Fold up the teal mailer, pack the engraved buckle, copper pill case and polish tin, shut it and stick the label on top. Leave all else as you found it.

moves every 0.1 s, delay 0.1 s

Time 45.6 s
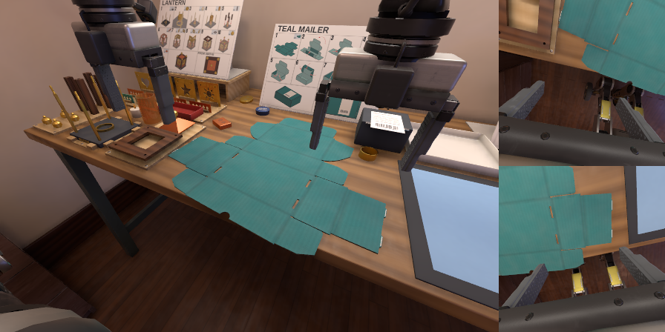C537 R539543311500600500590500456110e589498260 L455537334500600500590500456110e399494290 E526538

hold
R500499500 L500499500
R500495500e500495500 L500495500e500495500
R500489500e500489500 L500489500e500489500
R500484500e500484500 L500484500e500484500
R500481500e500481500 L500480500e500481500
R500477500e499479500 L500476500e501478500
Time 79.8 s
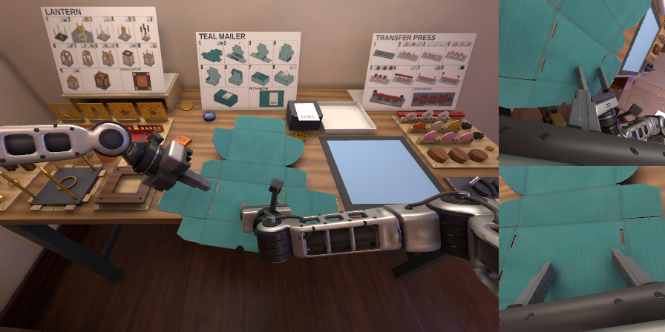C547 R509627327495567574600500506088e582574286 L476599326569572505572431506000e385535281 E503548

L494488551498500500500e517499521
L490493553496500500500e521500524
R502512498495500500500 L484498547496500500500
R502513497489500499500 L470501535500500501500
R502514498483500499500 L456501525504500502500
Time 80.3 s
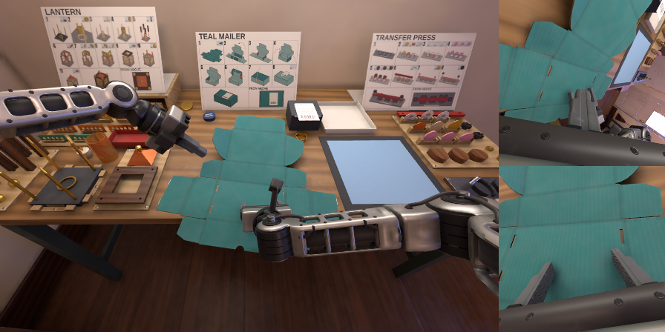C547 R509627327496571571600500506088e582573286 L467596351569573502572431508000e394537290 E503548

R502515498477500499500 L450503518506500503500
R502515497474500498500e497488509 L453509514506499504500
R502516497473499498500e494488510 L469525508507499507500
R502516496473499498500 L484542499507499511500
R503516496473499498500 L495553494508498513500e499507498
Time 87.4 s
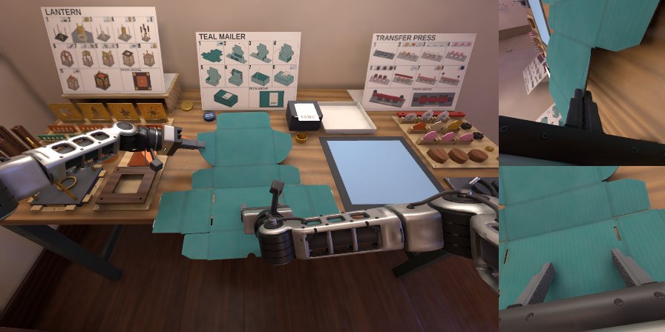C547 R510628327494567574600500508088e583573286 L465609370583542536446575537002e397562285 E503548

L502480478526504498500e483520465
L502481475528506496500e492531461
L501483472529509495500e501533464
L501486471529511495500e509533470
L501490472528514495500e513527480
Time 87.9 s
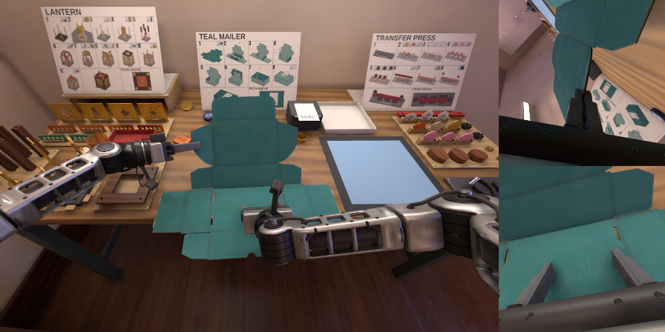C547 R510628327494567574600500508088e583573286 L465599359588518544453551572002e393573268 E503548

L501493473527517496500e517522492
L501496474526519497500e519517501
L502498475526521499500
L502500476525522501500
L503502476524522503500
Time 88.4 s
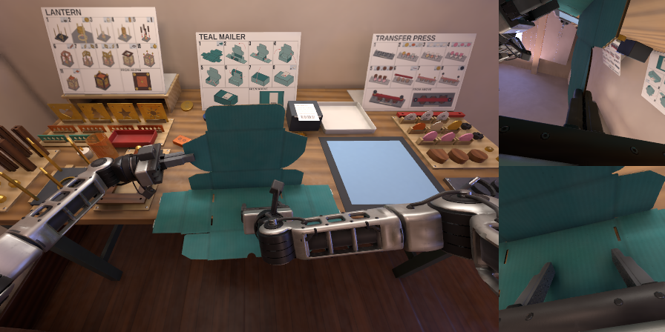C547 R510628327494567574600500508088e583573286 L465595342599494514486502599002e402584266 E503548

L504504476525521505500
L504506475526520507500
L505510473527517508500
L505513473527514509500
L504514476523510508500
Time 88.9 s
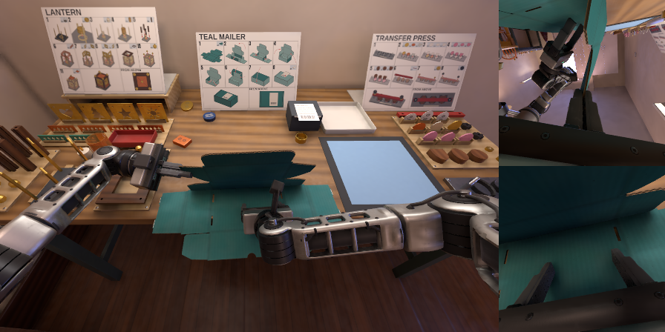C547 R510628327494567574600500508088e583573286 L466598328597507479522453586002e402582269 E503548

L504512482517507506500
L503508490509505504500
hold
hold
hold
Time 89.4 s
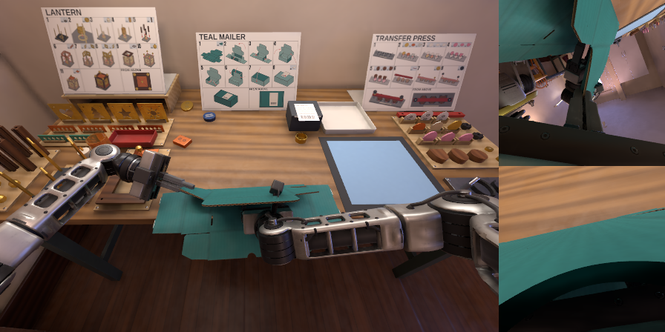C547 R510628327494567574600500508088e583573286 L467601322594520474533437570002e400582267 E503548

L501498507492498497500
L500494514484494495500
L499491521478491493500
L499490527473488492500
L499492529471485492500
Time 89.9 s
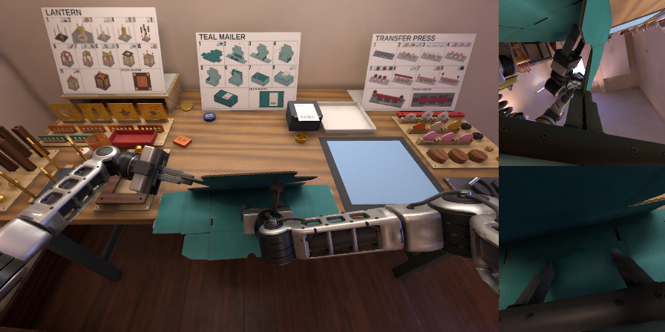C547 R510628327494567574600500508088e583573286 L466597330598503482518459590002e404583269 E503548

L499494530470483493500e500502497
L500497531470483496500
R503512498495500500500 L500500532469485498500
R503513498489500499500 L500504535468487499500
R503514499483501499500 L500507535468489500500
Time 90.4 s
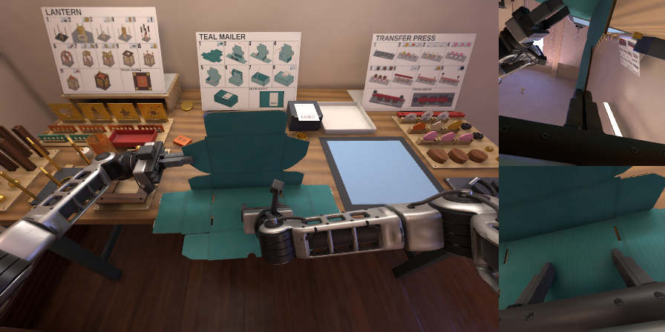C547 R510628327494571571600500508088e583572287 L465595347599494512489514598002e404583270 E503548

R503515499477501498500 L500508530472492501500
R503515499474500498500 L501508524478495501500
R503516499473500498500 L501508519483498500500
R503516498473500498500e491490510 L499508516486499500525
R503516498473501498500e488493509 L491507512488499500500
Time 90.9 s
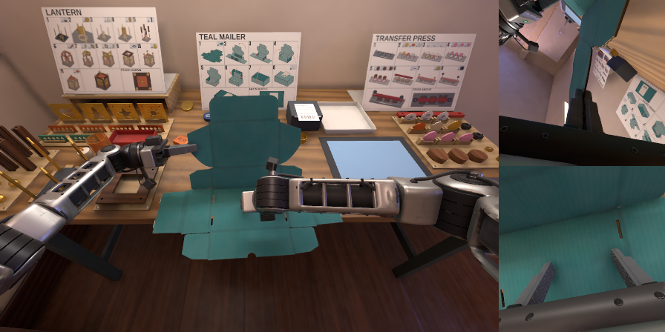C547 R510629327497594535600500508088e580565292 L464599358598500521482549585019e407580277 E503548

R503516498474501498500 L482506508491500500521
R503515498477501498500 L478505503499502502500
R503515498482500499500 L479505500508504506500
R503514498490501499500 L485506500520508511500
L491507500530512516494
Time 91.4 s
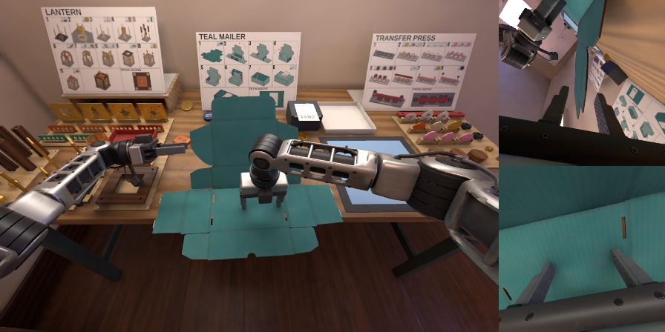C547 R510629327500600501600500508088e573563296 L454601359599508515483540590040e408575283 E503548

L495507500535514518500
L494507500536515518496
L494508500537515518500e493488504
L493508500537515519495
L493508500536515519500
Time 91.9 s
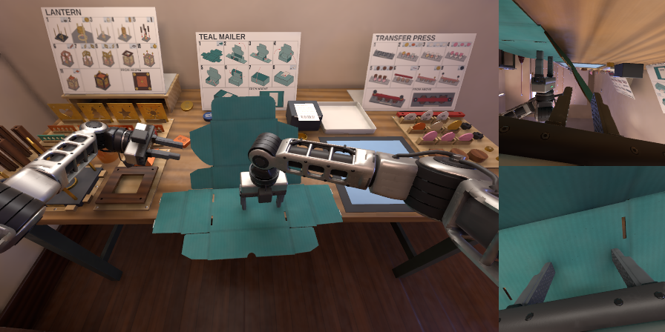C547 R509629327500600501600500508088e573563296 L451605358594534503505476597025e407570288 E503548

L494507500536515518496
L494509499536515518500
L495512499535516519495
L498518498533518521500
L501525497530520524494
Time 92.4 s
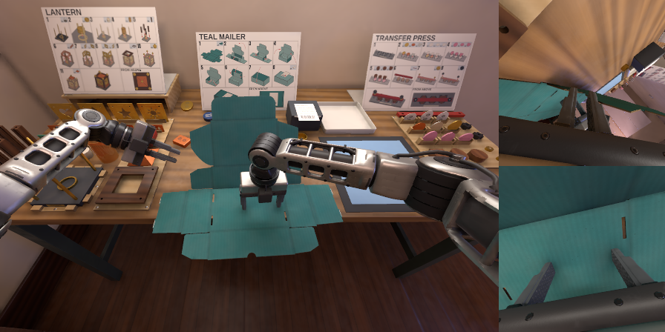C547 R509629327500600501600500508088e573563296 L448610357578562510548431554016e399568281 E503548

L504531496526522526500
L506532496523521526496
L505527497519516521500e497499497
L502519498513511514495
L501509500506506507500
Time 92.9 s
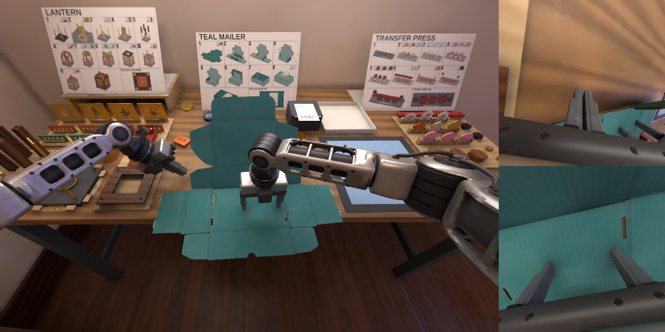C547 R509630327500600501600500508088e573563295 L450625355549585521587451497000e396569278 E503548

hold
hold
L500501501
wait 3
L500502501500500501500
hold
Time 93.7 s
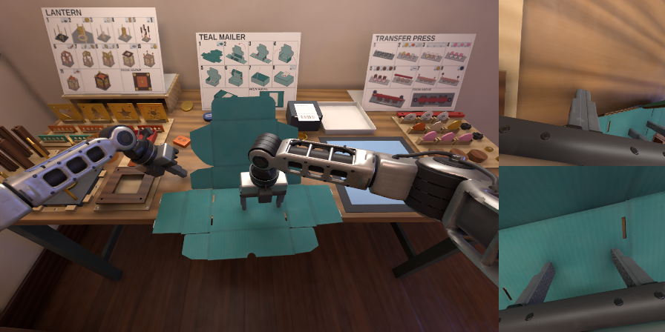C547 R509630327500600501600500508088e573563295 L450626355547586521588453495000e396569278 E503548

hold
hold
Le498496502
Le495488505
Le493483507
Le494482507
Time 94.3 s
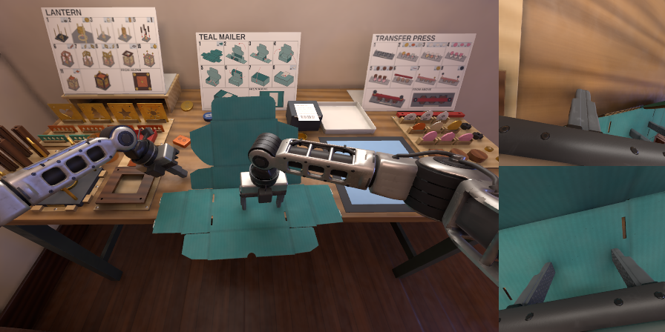C547 R509629327500600501600500508088e573563296 L450626355547586521588453495000e395566279 E503548

Le495482507
Le496482508
Le497482508
Le498483507
L500501501e499483507
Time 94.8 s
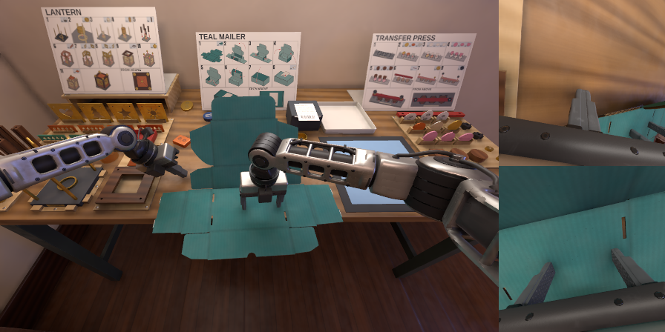C547 R509629327500600501600500508088e573563296 L450626355547586521588453495000e392556283 E503548

Le500483508
Le501483508
Le502484508
Le503485508
Le504485509
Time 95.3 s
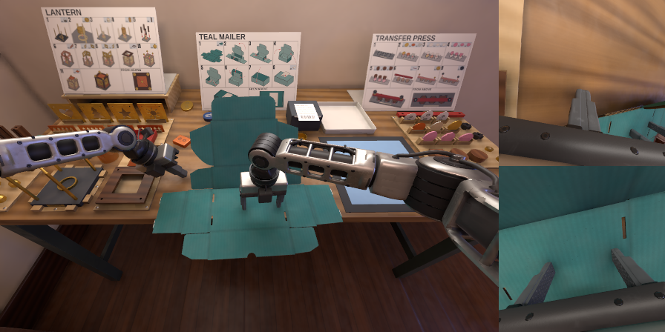C547 R509629327500600501600500508088e573563295 L450626355547586521588453495000e393547287 E503548

Le504485508
hold
hold
hold
L502501501500500499500
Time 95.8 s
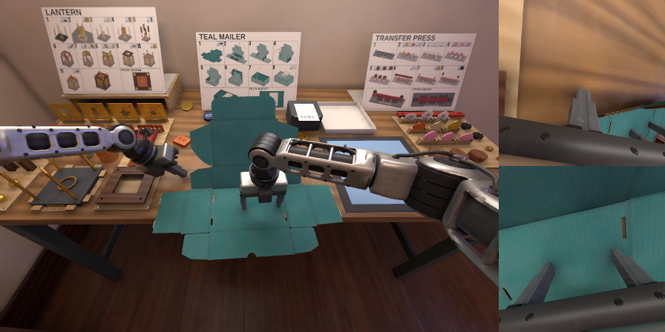C547 R509629327500600501600500508088e573563296 L450626355547586521588453495000e394541290 E503548

L509501502500501495500
L517502502500502492500
L520502498500502490500
L519501492500502491500
L512498484498501495500e494499494
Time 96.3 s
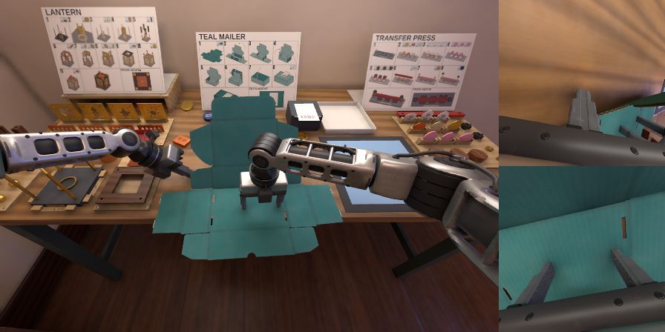C547 R509629327500600501600500508088e573563295 L458626353559578520581441492000e394547289 E503548

L508496477495500498500e491491493
L509495473492500499500e492490494
L510494475491501499500e495490497
L513491479490501500500
L517490483490500500500
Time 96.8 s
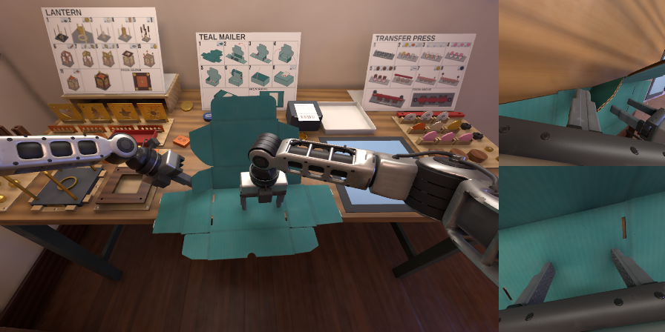C547 R509629327500600501600500508088e573563296 L461623341561578511579439499000e391543286 E503548

L521490489493500499500
L524491495496500499500
L526494501
L527499505499500500500
L525504511
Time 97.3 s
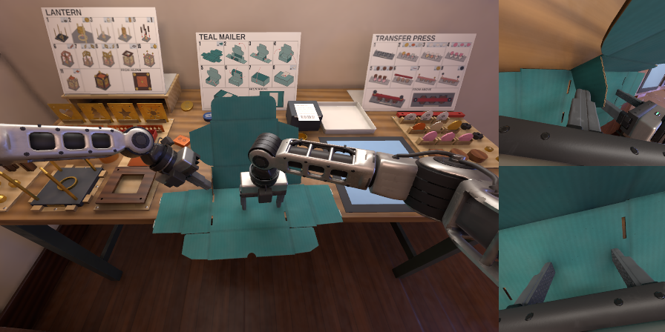C547 R509629327500600501600500508088e573563296 L474618337561579504579438505000e394540291 E503548

L522508514e521505516
L517510514e519505514
L512509512e514506509
L501500506501500501500
R503512498 L489489500503500502500
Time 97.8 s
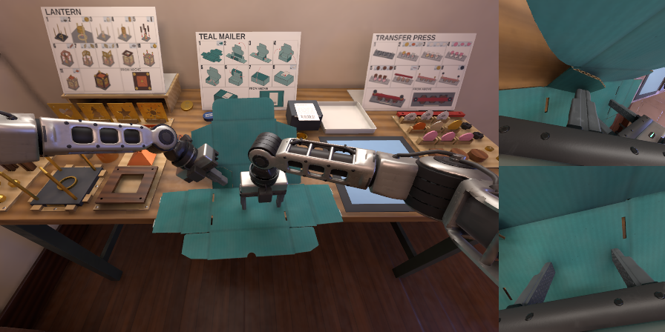C547 R509629327500600501600500508088e573563295 L483621343561579504579439504000e404542298 E503548

R503506498 L480481493504500503500
R503500498 L478478487505500504500
R504497498 L488487474506499506500
R504495499 L500499462505499507500e493479494
R504496501 L507506459504499507500e499485499
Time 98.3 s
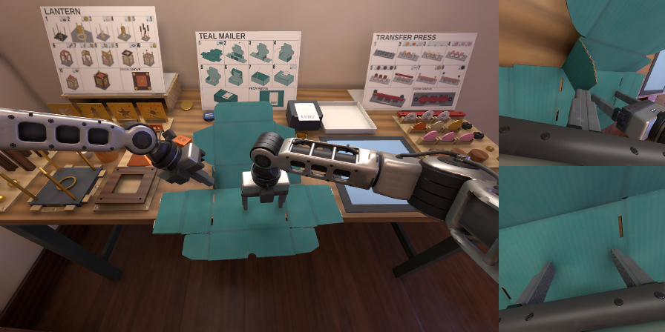C547 R511628326500600500600500507088e574563295 L475613334554583512584445500000e395531292 E503548

R503499502 L508509460504499506500e499499499
R503501502500501500500e501500500 L509510460504499506500e494518494
R502504502e501500500 L510511455505499507500e493533492
R501509501e499502499 L511513447506498509500
R500510500 L513513444507498510500
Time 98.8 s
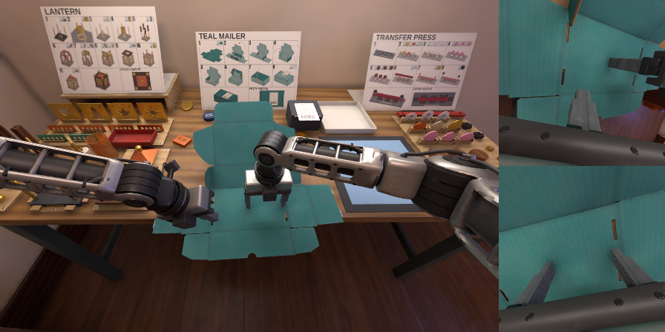C547 R512629328500600500600500506088e576563295 L481619306541589521591459497000e394539289 E503548

R500512499 L514512445508498509500
R500513499 L511515457508498507500
R500513499499500500500 L507518472508498505500
L503523490512499504500e521532501
L501527506516500502500e516527497
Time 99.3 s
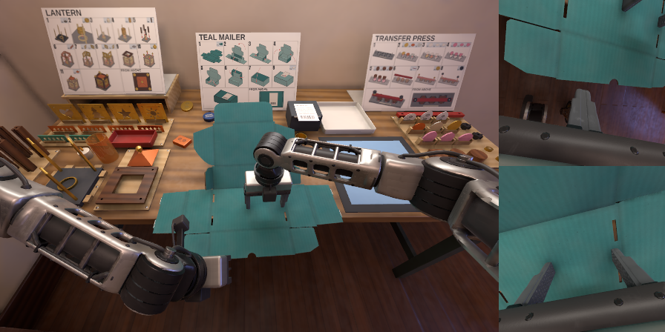C547 R512630328500600500600500506088e575563295 L486628286528588539596472494000e406561293 E503548

L500521514516500501500
L499509514514500501500
L498494514510500501500
L498481514505500500500
L499475517503500500500e496483508
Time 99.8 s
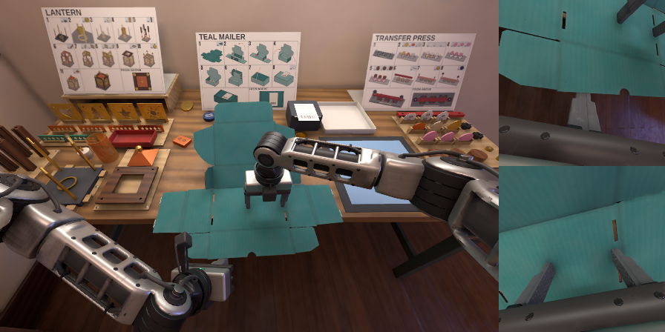C547 R512629328500600500600500506088e575563295 L485631291527578556596475488000e409567291 E503548

L500475521
L500477525
L499480527
L499485528
L499490528e494481504
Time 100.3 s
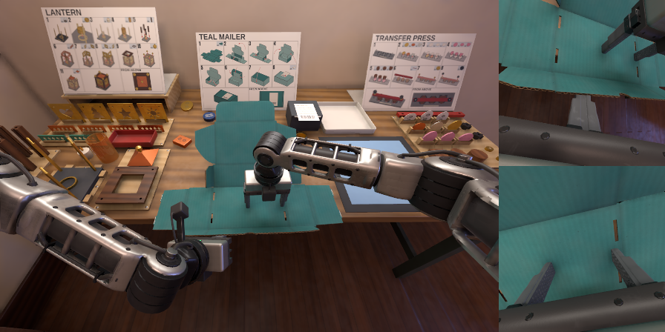C547 R512629329500600501600500505088e575563295 L485619303527577557596475488000e405556294 E503548

L498496529e495484503
L498502531e496488502
L498506529
L498508524
L498507516
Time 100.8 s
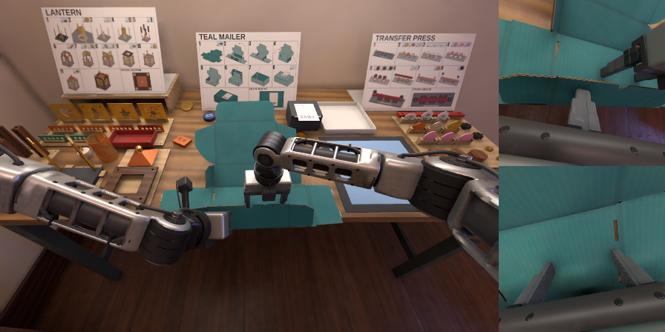C547 R512629329500600501600500505088e575563295 L484620315528577557596475487000e403551295 E503548

hold
hold
hold
L500496496
L500492486500500500500
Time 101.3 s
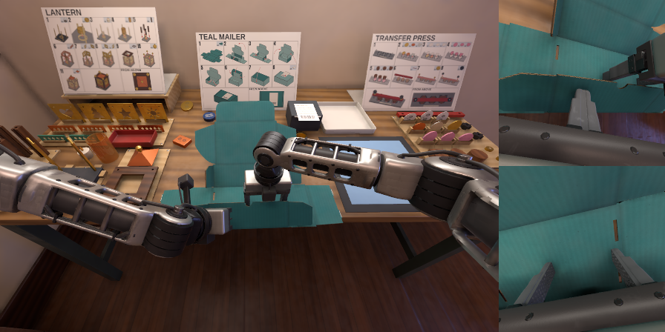C547 R512629329500600501600500505088e575563295 L484620317527577558596475488000e403551295 E503548

L501493478498501498500e495499498
L501497475495503495500
L502502474492504493500
L500508475488505491500
L489510481484505489500
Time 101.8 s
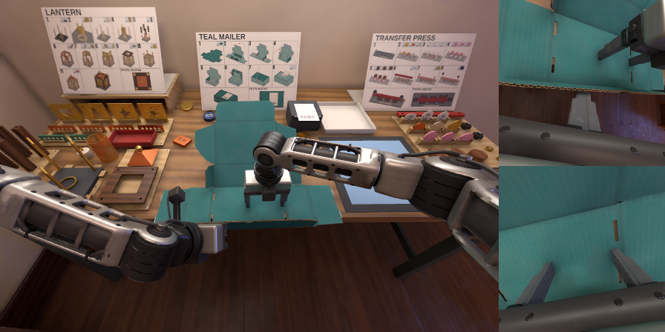C547 R512629329500600501600500505088e575563295 L485619303536579549593466486000e399551292 E503548

L478511486481505489500
L470509492481503490500
L466507496480502492500
L471505498483502493500e488469488
L480503501488501494500e495477496
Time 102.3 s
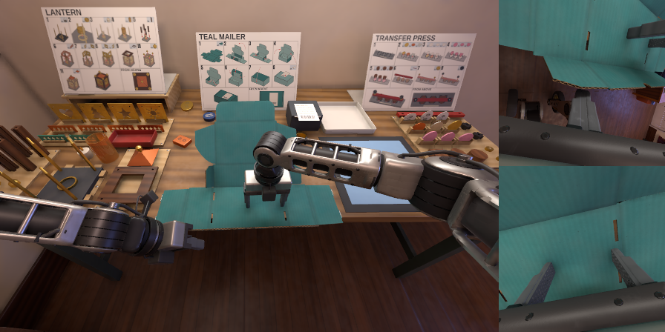C547 R512629329500600501600500505088e575563295 L469624297555582516583445497000e382536277 E503548

L484503500491501496500e499482501
L488502501493500498500e500488502
L494501502497500499500
hold
hold
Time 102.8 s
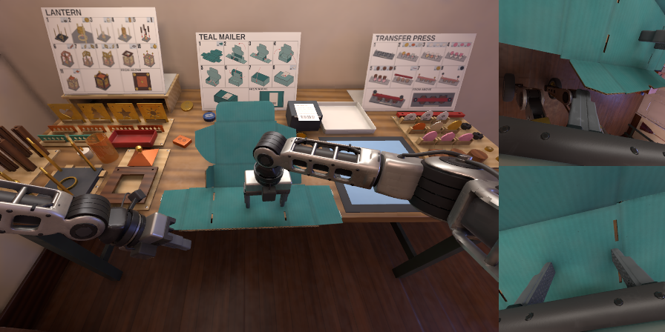C547 R512629329500600501600500505088e575563295 L464624297559581508581441501000e382530277 E503548

hold
L499502508e503500503
L497503516500501499500e502501504
L496502522500502498500e501507500
L497500525500502497500e498512496
L500497526e499513497
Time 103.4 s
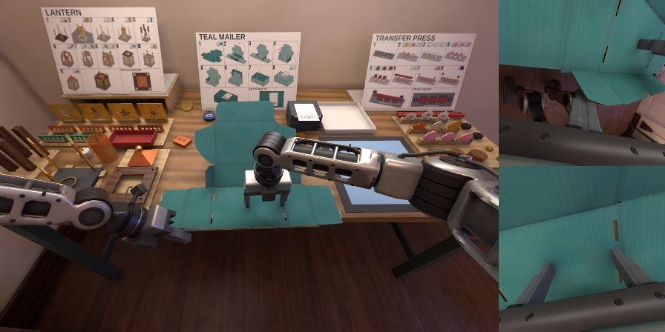C547 R512629328500600501600500505088e575563295 L463625303560580507580440500000e383531277 E503548

L504494525e502509502
L509493523e505506507
L514492520e508505511
L519493515e509502513
L523494510e512500516
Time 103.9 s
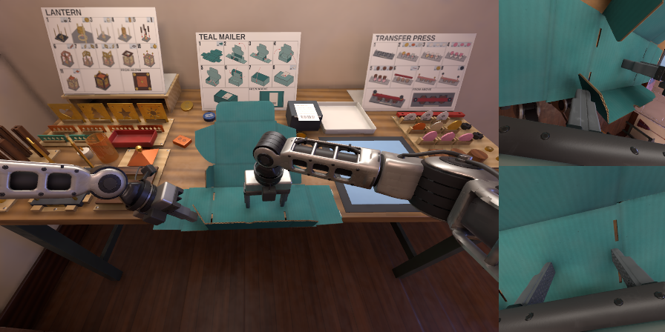C547 R512629329500600501600500505088e575563295 L468621316561579507579439500000e386536281 E503548

L525496504e514500517
L525498499e513501515
L524502494e511504512
L521506490e511505511
L518507488
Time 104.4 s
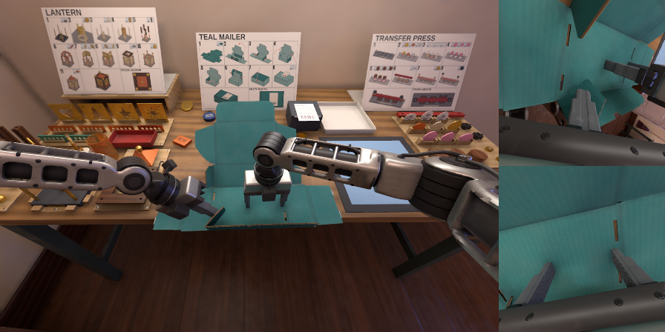C547 R512630328500600501600500505088e575563295 L480620316561579507579439499000e391537288 E503548

L513505489
L501498493501500501500
L488488497504499503500
L475477497507499505500
L465472494509499508500
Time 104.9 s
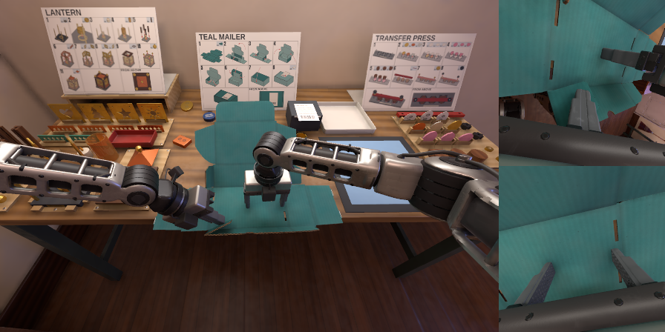C547 R512630328500600501600500505088e575563295 L481618311559580511581441497000e388536284 E503548

L458486488512497514500
L453504483514495519500
L450517482516493522500
L451523483517492522500
L461528491515493518500
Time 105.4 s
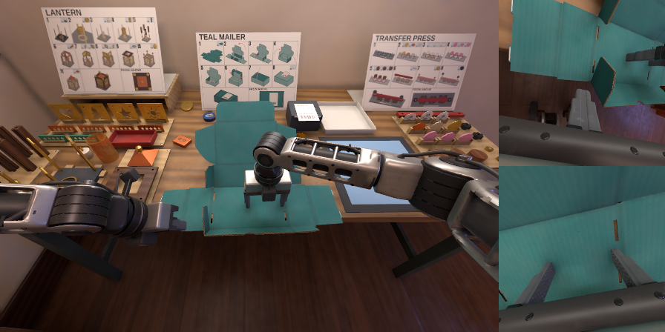C547 R512630329500600501600500505088e575563295 L456616303529588538595471493000e377538265 E503548

L472532500513494513500
L479536506513496509500
L482536509512497507500
L486530511510497505500e508524503
L491522513507498504500e506519502
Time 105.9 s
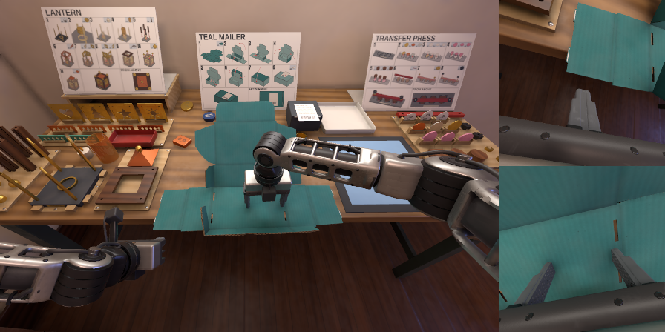C547 R512630328500600501600500505088e575563295 L443634304508579561600492498000e380550267 E503548

L495512509
L499503504501500501500
hold
hold
hold
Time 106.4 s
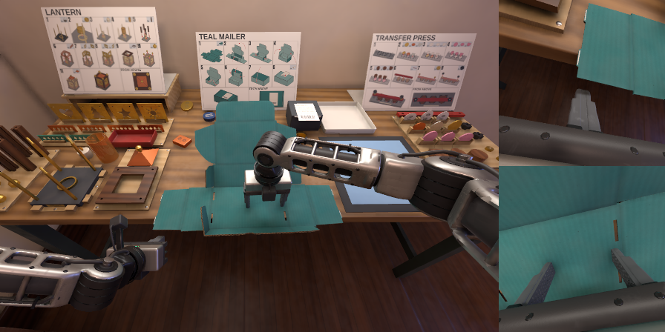C547 R512629329500600501600500505088e575563295 L441638307504576565600495499000e381553267 E503548

hold
L499501510
L499498518500500499500
L499485515500502497500
L498472507499504495500
L501464503498507492500
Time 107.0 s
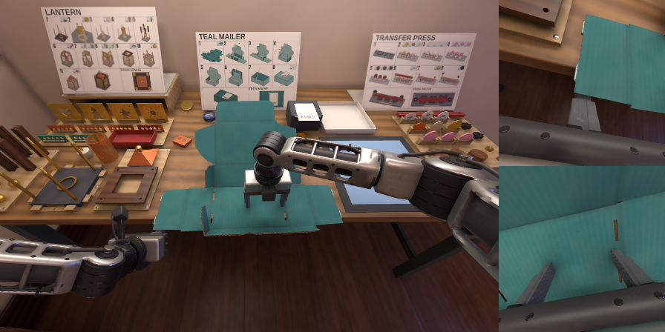C547 R512629328500600501600500505088e575563295 L440633312508576564600492497000e378547264 E503548

L505461504497509488500
L511461505496510486500
L516463505495510486500
L522465506493510486500
L526467509491508487500
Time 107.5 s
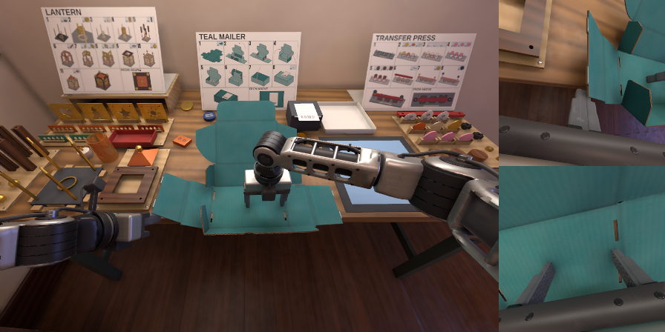C547 R512629329500600501600500505088e575563295 L446613313536576554593469482000e372535250 E503548

L528473513486504492500
L528478515481501498510e511492543
L530484517476498506500
L531488520472496513522
L531494516475497515500
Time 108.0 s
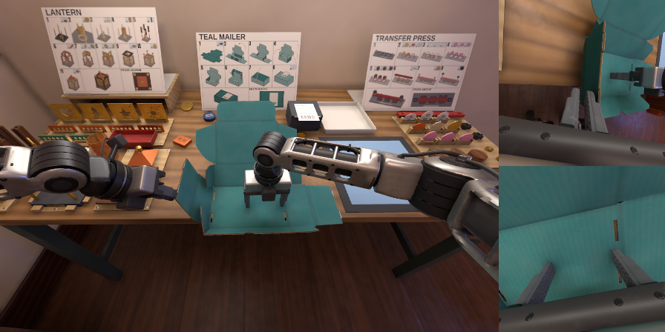C547 R512629329500600501600500505088e575563295 L461600320540589524592461493024e382530277 E503548

L528500511482498514521
L524506506488498510500e539493539
L522510504494499507518
L519515503
L517518502500500500509
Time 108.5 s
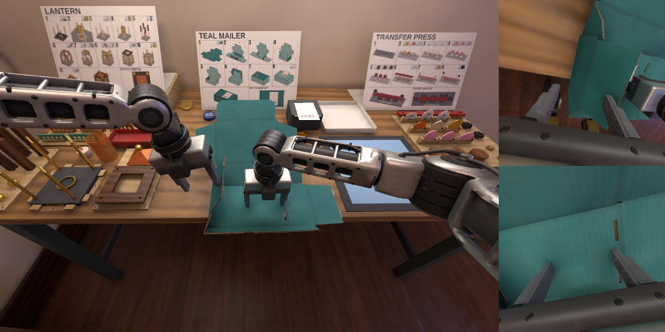C547 R512628329500600501600500505088e575562295 L475601324520598501598480504071e402526297 E503548

L512520502500500498500
L508519502500500498504
L499510501
L489495501499500502496
R502513497 L478484500499500505500
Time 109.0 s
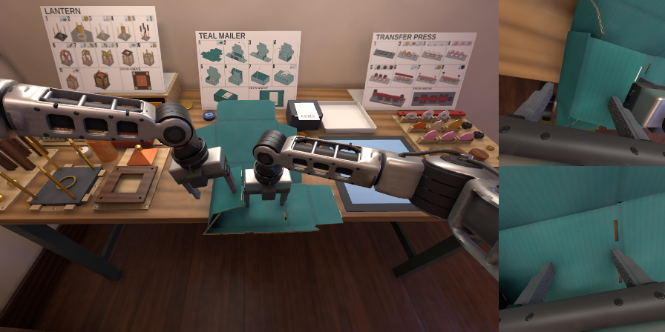C547 R512628329500600501600500505088e575562295 L480608324522597501597478504084e404530299 E503548

L470479500500500507492
L474474500500500508500e490480491
L484470502499500509496
R504507498499499502500 L502475505499500508500
R506499500499499503489 L519484506500500506500
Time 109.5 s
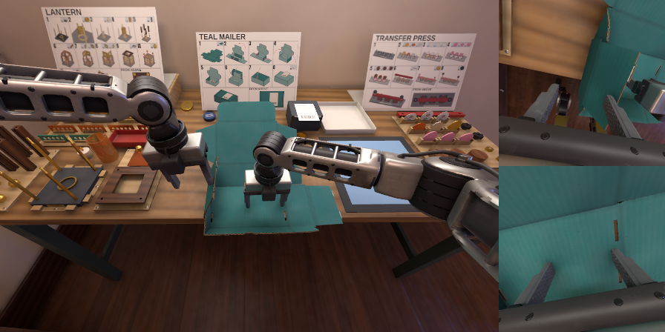C547 R512629329500600501600500505088e575563295 L468596324510599501599490504069e399523295 E503548

R513486504499500507500 L535493507500500506500
R519470508499501512473 L549501508500500505500
R532473511499501517500 L547517506500500503500e548505523
R545486512499500521478 L533534503e538515516
R552496513499500522500 L519547502500500500500e525524510
